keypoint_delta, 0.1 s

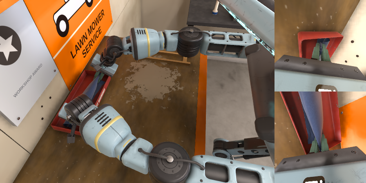R -229 645 634, -53 85 -4, -83 -51 22, 8. L -291 642 397, -44 85 30, -84 -50 21, 7. Base. Camera 1518, -4 76 65, 100 5 0

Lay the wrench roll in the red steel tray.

R500500501514507497487491504 L499500499487491503515508496 B500500500
